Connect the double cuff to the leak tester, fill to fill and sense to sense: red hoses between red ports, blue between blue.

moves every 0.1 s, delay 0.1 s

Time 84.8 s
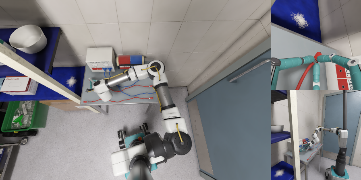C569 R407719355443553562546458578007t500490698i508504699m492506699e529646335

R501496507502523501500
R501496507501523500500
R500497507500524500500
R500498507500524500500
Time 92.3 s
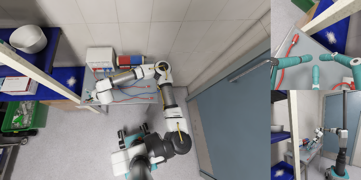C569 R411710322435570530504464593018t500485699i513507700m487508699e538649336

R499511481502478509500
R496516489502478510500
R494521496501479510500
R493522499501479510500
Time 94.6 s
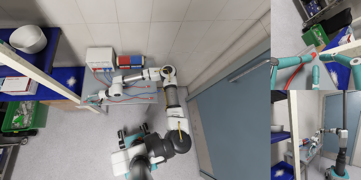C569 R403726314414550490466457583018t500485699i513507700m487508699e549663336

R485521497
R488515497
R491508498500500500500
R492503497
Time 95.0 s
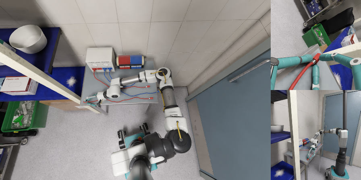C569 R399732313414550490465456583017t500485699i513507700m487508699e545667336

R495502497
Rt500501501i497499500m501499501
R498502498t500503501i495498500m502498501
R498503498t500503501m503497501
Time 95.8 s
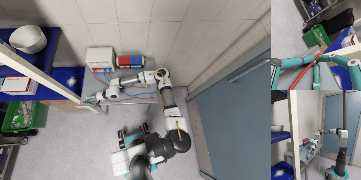C569 R397732313414549490465457583010t500489699i509506700m490508700e543669336

Rm508493497
hold
R500499499
R501495499
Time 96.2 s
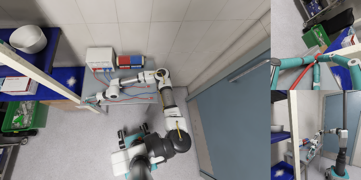C569 R397732313414549490465457583008t500490699i509505699m492507699e543669336

R503487499
R504479498
R504472498
R504472497
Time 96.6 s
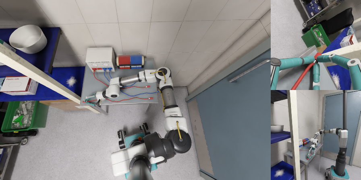C569 R399728313414550490465457583007t500490699i508504699m492506699e544666336

R502479497
R501488497
hold
hold
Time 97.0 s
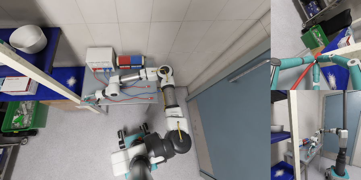C569 R399722313414550490465457583007t500490699i508504699m492506699e546661337

hold
R501500500500502499500
R503500502500506499500
R505500505500511499500
R506499509500516500500
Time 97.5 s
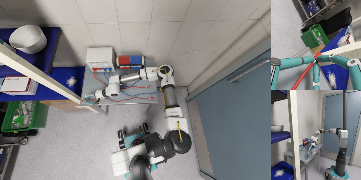C569 R400722314414550493468457584007t500490699i508504699m492506699e546660337

R508499515500520500500
R508497520501522500500
R509496522501523500500
R508496521501524500500
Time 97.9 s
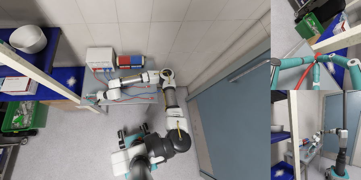C569 R403722319414551509484457589007t500490699i508504699m492506699e550671335

R509496521501524500500
R508496520501524500500
R508496520500523500500
R508497520500523500500
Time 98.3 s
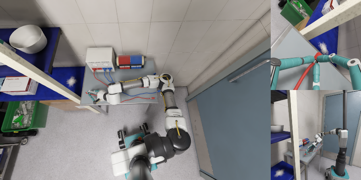C569 R407721330421551535512457589007t500490699i508504699m492506699e548683332

R508496521500523500500
R508496521501523500500
R508496520501523500500e478506496
R508497520501523500500e475495499
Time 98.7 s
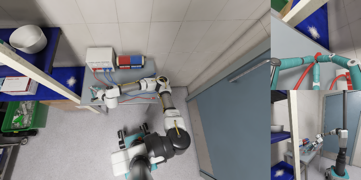C569 R410720339433550554535457583007t500490699i508504699m492506699e542687330

R507496521500523500500e471481503
R507495522500523500500e469473505
R507496522500523500500e468474503
R507496521500523499500e468479500
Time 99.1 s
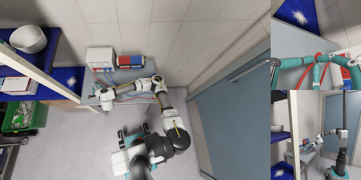C569 R414719347447550569554457573007t500490699i508504699m492506699e535683331

R506496521500523499500e468484497
R506496520500523499500e468484496
R505497520500523500500e467481495
R504498520501523500500e466480493
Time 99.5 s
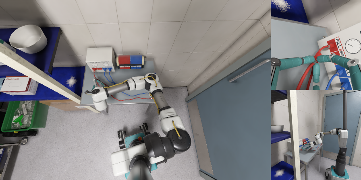C569 R418718356471551581573457553007t500490699i508504699m492506699e521674330

R502499520501522500500e466480492
R501501518500521500500e467482490
R500501515500517500500e472485491
R499501511500512500500e479489492
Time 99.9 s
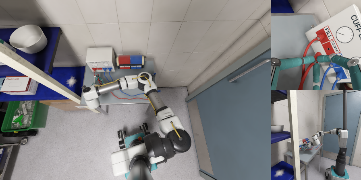C569 R421719363492550586584457533007t500490698i508504699m492506699e510668328

Re489494496
R499500502500503500500
hold
hold
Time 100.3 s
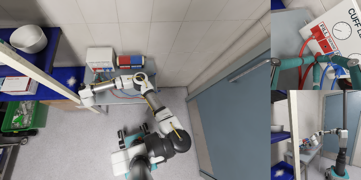C569 R422719366500550586587457526007t500490698i508504699m492506699e507666327

hold
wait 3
R499498500
hold
hold
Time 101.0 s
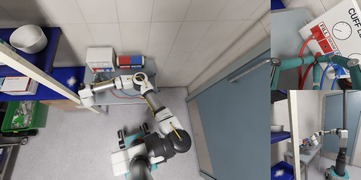C569 R421719366500550586587457525006t500490698i508504699m492506699e507666327

R500499500
hold
hold
R499499504500501500500
R499499509500502500500e496493499
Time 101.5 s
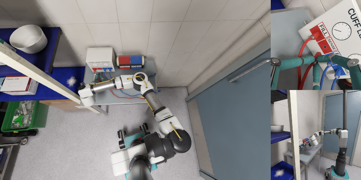C569 R421719366500550586587457525006t500490698i508504699m492506699e507666327

R498499516499503500500e492487498
R498498519499504500500e492482498
R498498518e493485498
R499498515e495488499
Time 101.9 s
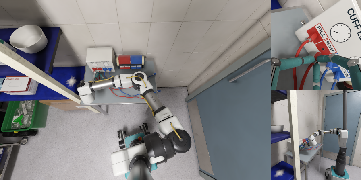C569 R421719371502551586587457523006t500490698i508504699m492506699e505662326

R500499512500501500500e497490500
R500498510e498491500
R500498508e498491500
R501498508e499491500
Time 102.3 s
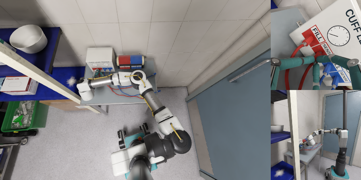C569 R421719376504551586588457522006t500490698i507504698m491505699e504657326

hold
hold
hold
R503499508
